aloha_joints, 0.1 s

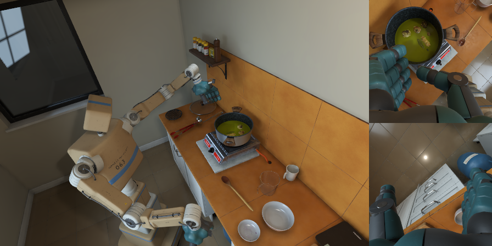R joints 57 16 61 18 -116 -81, 663 -241 161, 0 0 -100, 0 100 0, 156, tips 0 -96 181, 43 93 184, 14 93 184, -14 93 184, -43 93 184. L joints 43 84 90 -95 104 -78, 529 532 464, 44 -4 -89, -3 -100 3, 20, tips 0 -15 162, 43 -60 184, 14 -60 184, -14 -60 184, -43 -60 184. Torso joints 637. Camera 905 -618 1289, -37 69 -62, 92 36 -14
[0.753, 1.465, 1.577, -1.664, 1.818, -1.357, 0.13, 0.000, -0.015, 0.162, 0.043, -0.060, 0.184, 0.014, -0.060, 0.184, -0.014, -0.060, 0.184, -0.043, -0.060, 0.184, 0.987, 0.283, 1.065, 0.322, -2.019, -1.410, 1.00, 0.000, -0.096, 0.181, 0.043, 0.093, 0.184, 0.014, 0.093, 0.184, -0.014, 0.093, 0.184, -0.043, 0.093, 0.184, 0.637]

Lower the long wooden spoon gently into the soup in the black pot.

[0.796, 1.312, 1.555, -1.755, 1.832, -1.403, 0.12, 0.000, -0.015, 0.162, 0.043, -0.060, 0.183, 0.014, -0.060, 0.183, -0.014, -0.060, 0.183, -0.043, -0.060, 0.183, 0.987, 0.283, 1.066, 0.324, -2.020, -1.410, 1.00, 0.000, -0.096, 0.181, 0.043, 0.093, 0.184, 0.014, 0.093, 0.184, -0.014, 0.093, 0.184, -0.043, 0.093, 0.184, 0.637]
